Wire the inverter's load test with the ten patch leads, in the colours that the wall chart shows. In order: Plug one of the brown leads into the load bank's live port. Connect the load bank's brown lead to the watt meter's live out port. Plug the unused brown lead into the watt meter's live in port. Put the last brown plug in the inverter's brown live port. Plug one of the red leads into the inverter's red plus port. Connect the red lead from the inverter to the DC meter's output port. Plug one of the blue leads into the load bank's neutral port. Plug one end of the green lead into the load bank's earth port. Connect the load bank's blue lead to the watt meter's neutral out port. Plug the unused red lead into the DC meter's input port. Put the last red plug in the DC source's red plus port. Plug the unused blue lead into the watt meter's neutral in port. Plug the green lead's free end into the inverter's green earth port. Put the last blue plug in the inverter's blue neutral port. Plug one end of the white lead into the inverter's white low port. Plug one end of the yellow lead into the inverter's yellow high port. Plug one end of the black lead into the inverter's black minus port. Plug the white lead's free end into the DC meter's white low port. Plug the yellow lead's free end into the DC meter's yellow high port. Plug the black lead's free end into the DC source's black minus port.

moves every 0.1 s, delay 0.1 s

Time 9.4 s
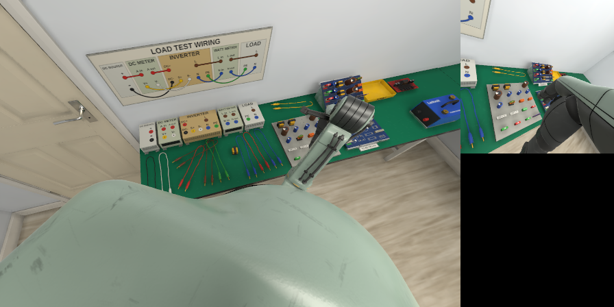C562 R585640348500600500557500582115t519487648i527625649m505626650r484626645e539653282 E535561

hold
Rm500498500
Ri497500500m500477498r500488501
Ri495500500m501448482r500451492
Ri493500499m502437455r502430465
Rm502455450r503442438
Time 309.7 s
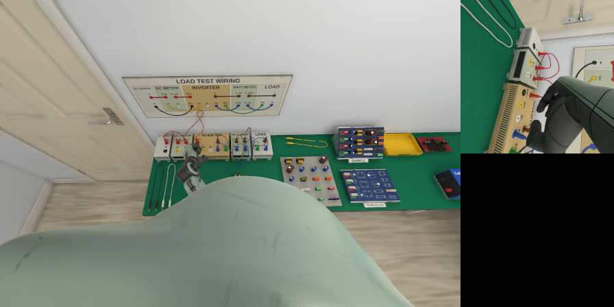C562 R462716365549573548423510564009t522536628i524576631m508552590r486548580e504665247 E515561

R481500480486497511500
R481502479485497511500
R482503480485497511500
R482505480486497511500
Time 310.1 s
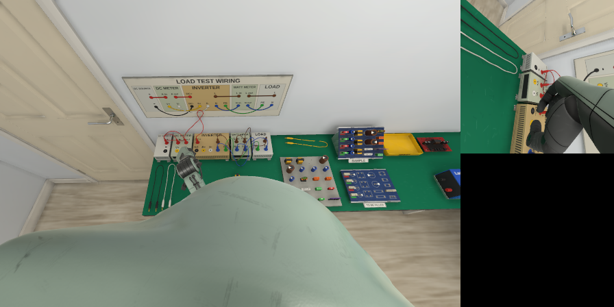C562 R451717353531590531418509556009t522536628i524576631m508552590r486548580e503665248 E515561

R482507480486497511500
R482508480485497511500
R483509480485497512500
R483511480485497512500
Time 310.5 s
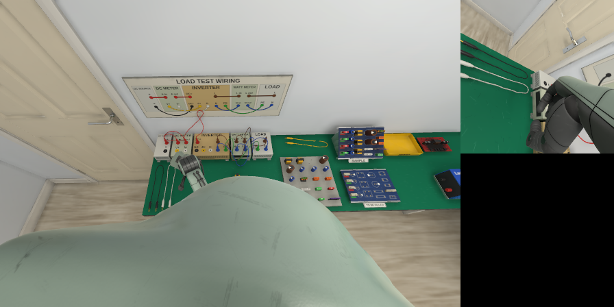C562 R442720343514598512414506550009t522536628i524576631m508552590r486548580e503665249 E515561

R483512481486496511500
R483512481486496511500
R483513481485497511500
R483514481486497511500
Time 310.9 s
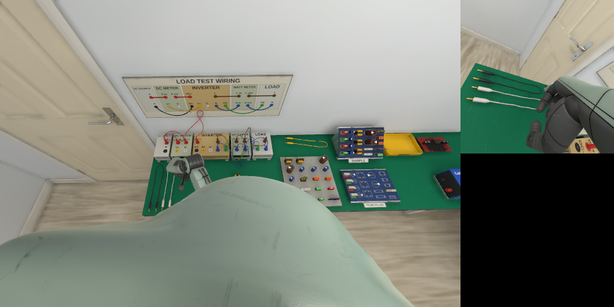C562 R433725333497600491410501544009t522536628i524576631m508552590r486548580e501665252 E515561

R483516481486497511500
R485515483487497510500
R488514487489497509500
R491513490491498507500
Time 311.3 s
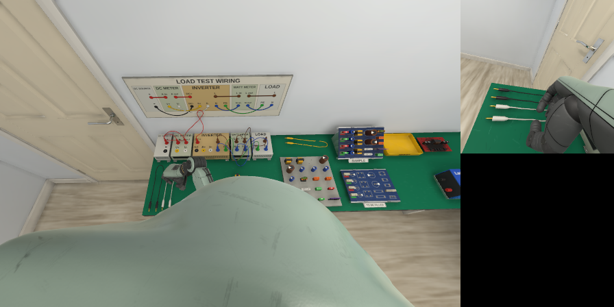C562 R426732325483594472408495539009t522536628i524576631m508552590r486548580e500665257 E515561

R494511493493498505500
R497508496495499503500
R499504499498500502500
hold
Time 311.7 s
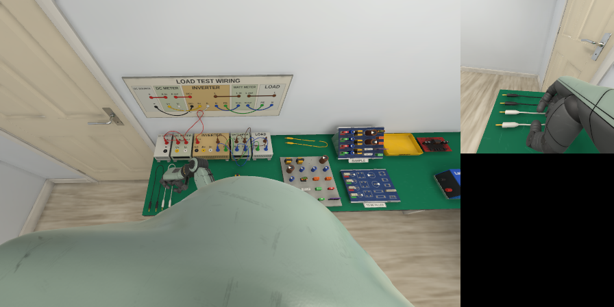C562 R424735323479591464408494538009t522536628i524576631m508552590r486548580e499664260 E515561

hold
R496505490
R492512480501499499500
R490519474
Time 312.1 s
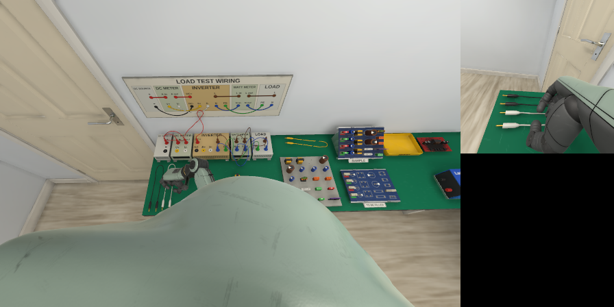C562 R422738318479591465408493538009t522536628i524576631m508552590r486548580e499665257 E515561

R490523473500499500500
R493523480500498501500
R496522489
R498518496
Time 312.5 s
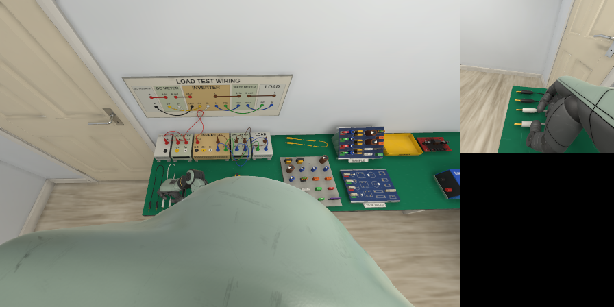C562 R419747310480591464407493536009t522536628i524576631m508552590r486548580e499665256 E515561

R500514499
R500509500
R500505500
R500502499
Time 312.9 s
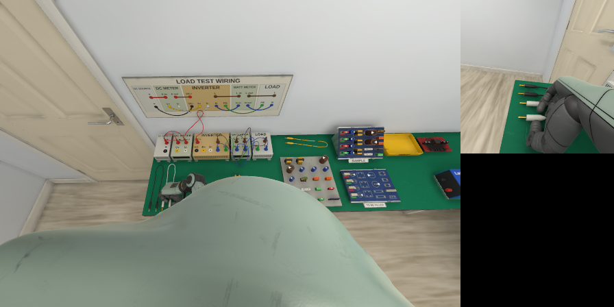C562 R419752310479591464407493536009t523536628i524576631m508552590r486548580e498665257 E515561

hold
hold
Rt499500501
Ri500500499
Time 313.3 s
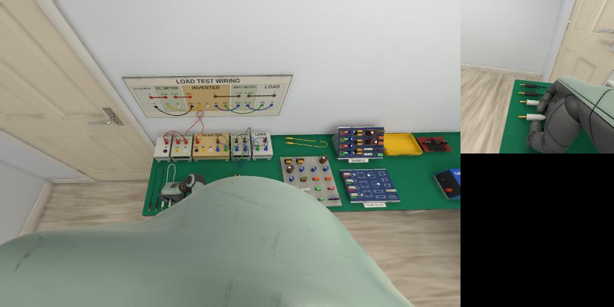C562 R419752309479591465407493536009t523536628i524576631m508552590r486548580e498665257 E515561

Rt499503501i500496500
Rt500504500i501495500
R500502500t500504500i501495500
Ri501495500
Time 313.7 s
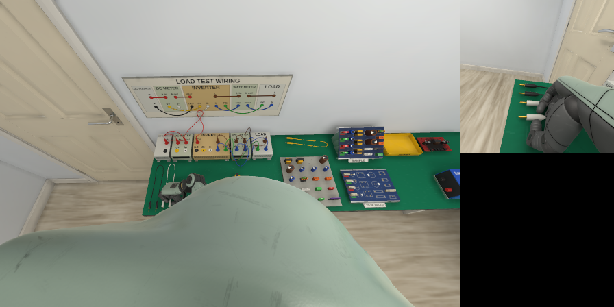C562 R419752309479591465407493536004t523539629i524572631m508552590r486548580e498665257 E515561

Ri500495500
Rt499502500i500495500
Rt500502499i501497498
Rt501511494i502489493m500500497r500501497
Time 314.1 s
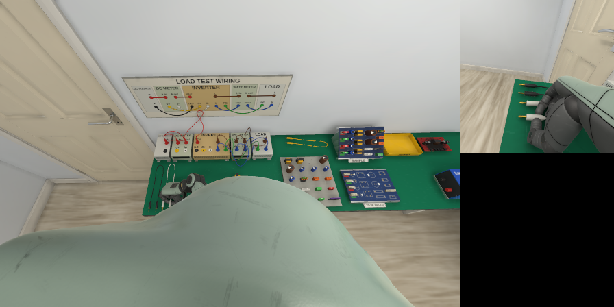C562 R419753310480591465407493536000t523541628i525567631m508552590r486548580e498665257 E515561

Rt502519489i504483488m500499496r500500496
Rt502519490i504483489m500500496
Rt501516493i503485492m500500496r500500497
Rt500511495i502488494m500500496r500500497
